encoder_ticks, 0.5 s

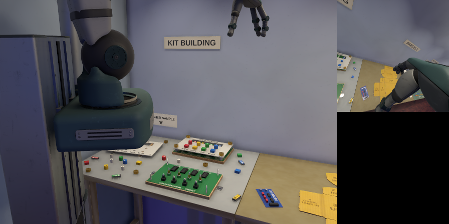R joints -24 -13 122 34 0, 442 186 566, 0 0 -100, 91 41 0, 96, tips 15 -12 123, 21 106 124, 4 106 125. Torso joints 834. Base. Camera 146 -623 550, 8 96 -26, 100 -8 -1
1773,1898,3440,2430,2047,96,15,-12,123,21,106,124,4,106,125,834,0,0,2048

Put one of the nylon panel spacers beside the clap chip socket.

1770,1898,3439,2432,2050,96,15,-12,123,21,106,124,4,106,125,834,7,0,2102
